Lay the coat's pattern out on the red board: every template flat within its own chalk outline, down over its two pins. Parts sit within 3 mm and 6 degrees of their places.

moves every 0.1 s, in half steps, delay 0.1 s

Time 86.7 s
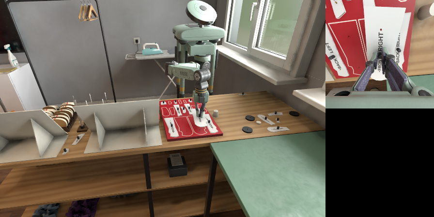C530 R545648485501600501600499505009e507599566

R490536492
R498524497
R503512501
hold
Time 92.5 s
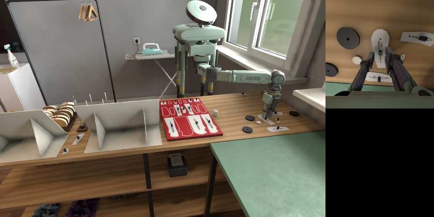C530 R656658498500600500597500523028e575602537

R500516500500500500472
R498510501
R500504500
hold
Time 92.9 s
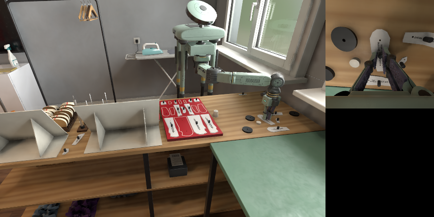C530 R656662498500600500597500522010e575604536

hold
hold
R500498500
R500486500
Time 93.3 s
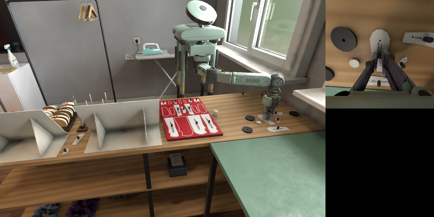C530 R657662498500600500597500523009e575604536

R497470499500502500500
R487448502500506500500
R470434506500514500500
R445440511500524500500
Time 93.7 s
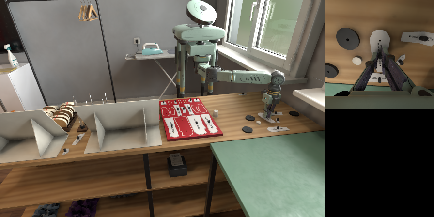C530 R656657498500600500598500521009e574601537

R423462514500536500500
R402484516503550501500
R392494519503560501500
R390500520503564501500
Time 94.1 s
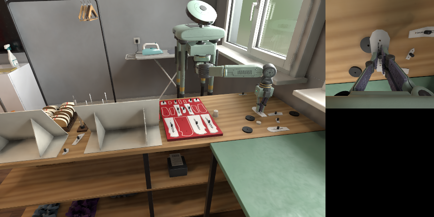C530 R641648500500600499600500496009e559596539

R391502522503566501500
R390502520501568502500
R387500519501570502500
R385500521500570500500
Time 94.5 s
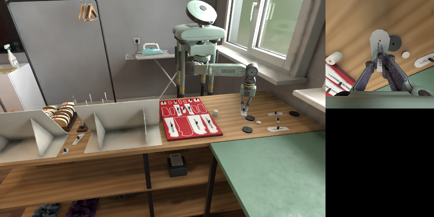C530 R618648504500600500588500452009e538593545

R388500521502568499500
R385500521503568501500
R390500520503568501500
R390500520501568502500
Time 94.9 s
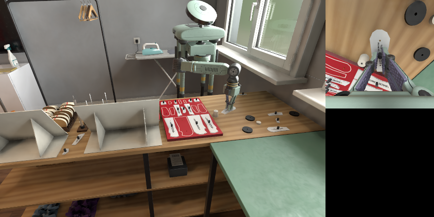C530 R595648508501600500554499416009e518591558

R388500521501568502500
R390500520500568500500
R390500520500568500500
R388500521501568502500
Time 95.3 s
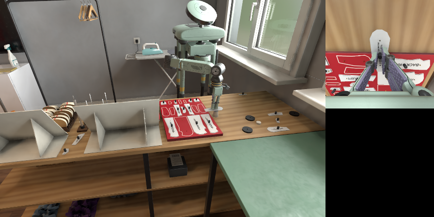C530 R572648512501600500508499400009e504588573

R390500520501566502500
R388500521501568502500
R390500520500566500500
R390500520500566500500
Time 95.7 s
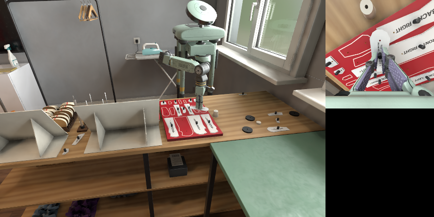C530 R549648516500600500460500408009e495586589

R390500520501568502500
R388500521501568502500
R390500520501566502500
R388500521500564500500e483514553
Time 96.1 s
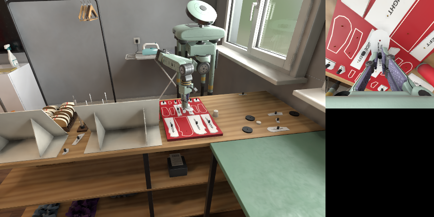C530 R526648520500600500422500438009e490585604

R390500520500560500500e480532545
R403504518500548500500
R418508515501540502500
R442522511501526502500
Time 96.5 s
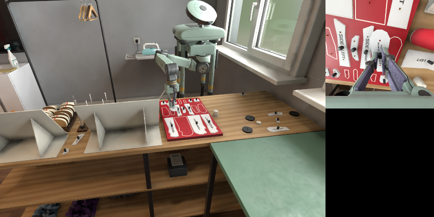C530 R504648524501600500403501475009e487589613

R464534508499516503500
R482532502
R496522501
R502510499
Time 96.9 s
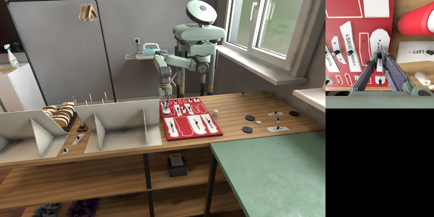C530 R495653526500600500401500489009e486591616

R502504499
hold
R500500500
hold
R500502500
R498504501
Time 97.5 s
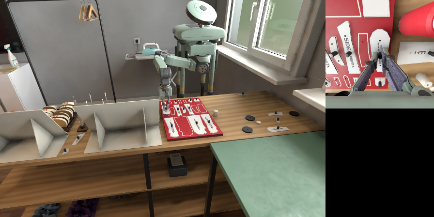C530 R495655526500600500401500489009e485592616

R498508501
R500510500
R500510500
R500510500
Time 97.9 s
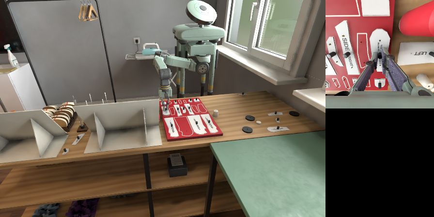C530 R495656526500600500401500489009e485592616

R500508500
R500506500
hold
hold
R500504500500500500512
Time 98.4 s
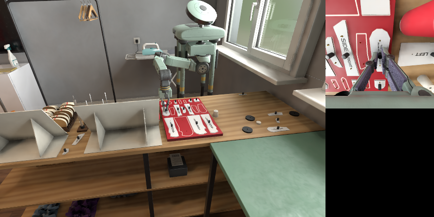C530 R495658526500600500401500489009e485593616

hold
hold
hold
R500490500
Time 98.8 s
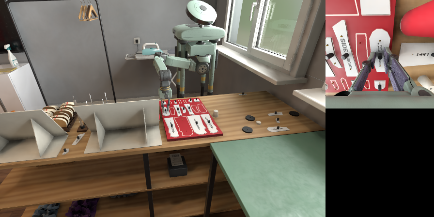C530 R495658526500600500401500489021e485593616

R500478500
R496462501500504500507
R488452501500512500500
R473456499497526499500
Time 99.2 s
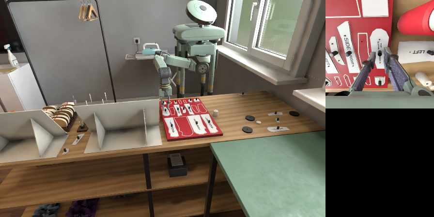C530 R494653526500600500400500491022e486591616

R455474502496544498500
R438490502496562498500
R429498503493576497500
R429500503492584496500
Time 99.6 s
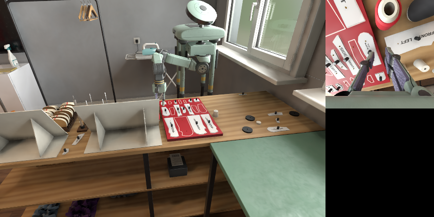C530 R484648526500600497403501526028e486588618

R429500503494586495500
R426500502493588493500
R425500501493586493500
R428504501493580493500
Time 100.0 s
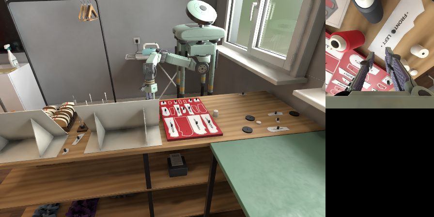C530 R469648526502600491437508577028e486588620

R430514497495574493500
R444528493495558493500
R460540488497540495500
R478540489499522498500
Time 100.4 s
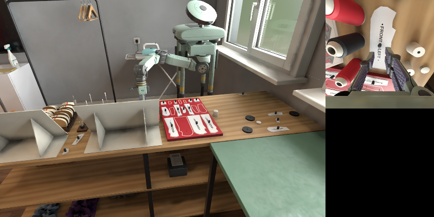C530 R456652525502599487481513597028e486590618

R490530492500510500500
R498516497
R500506500
hold
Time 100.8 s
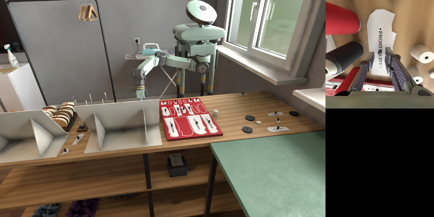C530 R454657524502599487488513598028e485593616

hold
hold
R501514497
R498526494500500500490
R499528496
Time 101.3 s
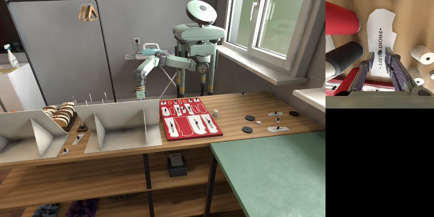C530 R454659524502599487488514598028e485594616

R501518497500500500472
R500508500
R499502498
hold
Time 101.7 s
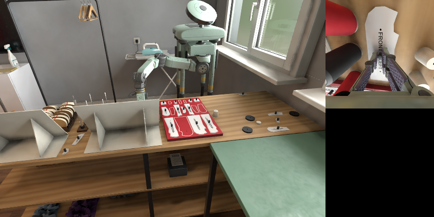C530 R454662523502599487488513598011e484596616

hold
hold
R500500500
R501490502
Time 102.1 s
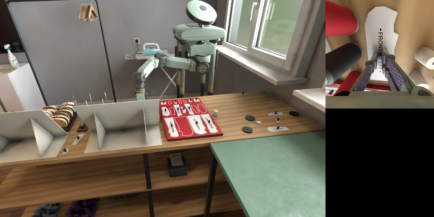C530 R453662523502599487488513598009e485596615

R502472506498498501500
R511442516498494501500
R526418523501490502500
R552404523502480503500
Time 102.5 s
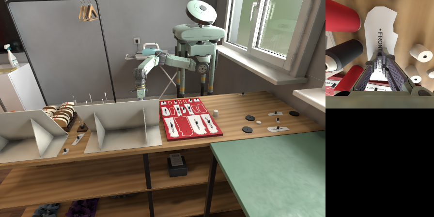C530 R455654525501599486485514598009e485593618

R577400513502470503500e510462522
R595406500505458504500e508476509
R602420490505450504500e509478492
R608442477506442505500e510478476
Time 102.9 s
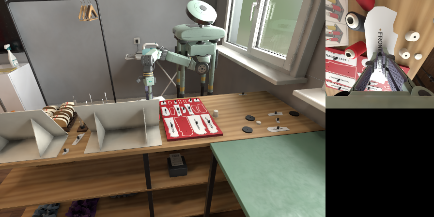C530 R468636528500599488466512593009e487584623

R608464467506438505500
R602486454505438504500
R598496445505438504500
R592500436505438504500
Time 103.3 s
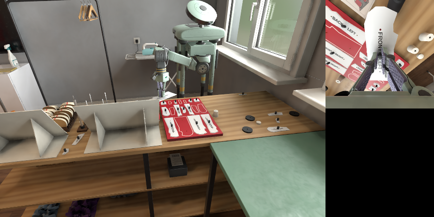C530 R492628520501600492426506567009e489581616

R585502429505440504500
R579508421505438504500
R572520414504440502500
R565544407504444502500
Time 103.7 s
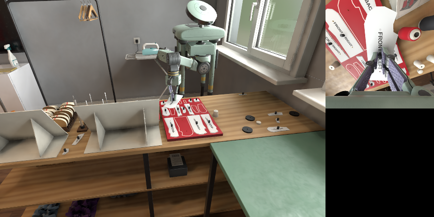C530 R508628507500600496406502535009e493582598

R556568405503450501500
R546584412501458502500
R535584427501468502500e534536433
R523572448498480501500
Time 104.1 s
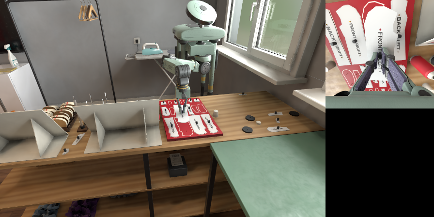C530 R521643487500600500400500496009e501590577

R512558465498488501500
R503538483
R499524496
R498510501
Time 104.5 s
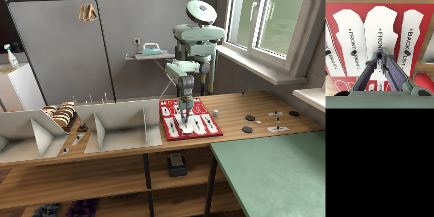C530 R524653480500600500401500488009e505595569

hold
hold
hold
R497500499500498500500
R497502499
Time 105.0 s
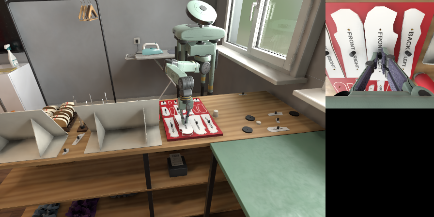C530 R524654481500600500401500488009e505596569

R498506501
R500510500
R500512500
R500512500
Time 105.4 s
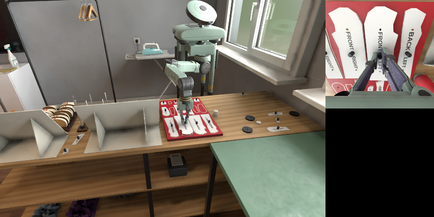C530 R523656481500600500401500487009e504596569

R500510500
R500508500
R500506500
hold
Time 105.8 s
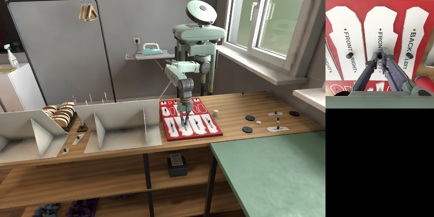C530 R523658481500600500401500487009e504597569

hold
R500504500500500500512
hold
hold
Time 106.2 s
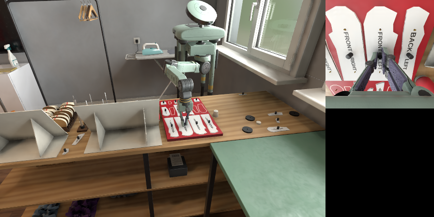C530 R523658481500600500401500487012e504597569

hold
hold
R500488500
R501476502500500500507
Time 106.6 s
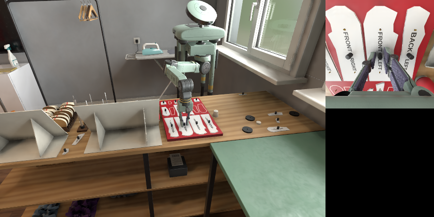C530 R523658481500600500401500487021e504598569

R507460500
R516450499500502500500
R538456496500508500500
R563476496500514500500
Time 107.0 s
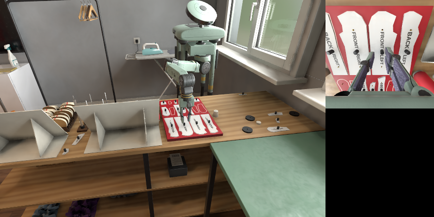C530 R526649480500600499401500488028e505594569

R588494493500518500500
R601498491500522500500
R611500492500530500500
R614500492499536498500
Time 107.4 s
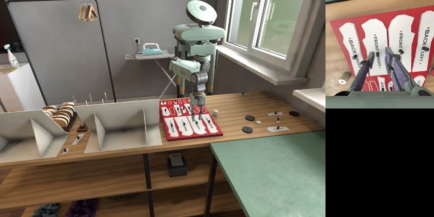C530 R544648479500600499400500503028e510591565

R614500492499540498500
R608500491499542498500
R608500491499544498500
R611500492499546498500
